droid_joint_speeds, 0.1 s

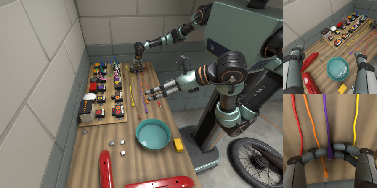R joints -9 51 88 45 -77 10, 388 -543 0, 5 -11 -99, 98 -18 7, 16, tips 0 -17 129, 12 16 130, -12 16 130. L joints 22 4 136 40 -109 60, 498 116 365, 56 -56 -61, -79 -57 -22, 126, tips 0 75 145, 12 -74 147, -12 -74 147. Torso joints 783. Base. Camera 705 480 710, -25 -69 -67, -95 32 2

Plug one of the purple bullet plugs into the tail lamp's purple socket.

[0.00, 0.00, -0.01, 0.00, 0.00, 0.00, 0.94, 0.000, 0.000, 0.000, 0.000, 0.000, 0.000, 0.000, 0.000, 0.000, 0.00, -0.01, 0.00, -0.01, -0.01, -0.01, 0.00, 0.000, 0.000, 0.000, 0.000, 0.000, 0.000, 0.000, 0.000, 0.000, 0.000, 0.000, 0.000, 0.00]
